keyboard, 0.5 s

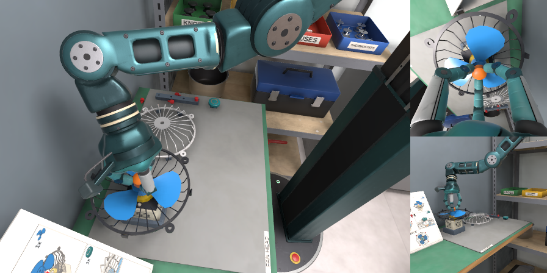R -99 423 227, 0 100 0, -60 -1 80, 23, tips 0 -18 152, 17 10 152, -19 11 152. Base. Camera 578, 6 77 63, 100 -8 0

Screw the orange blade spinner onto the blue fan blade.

> a2 w1 e59 x15
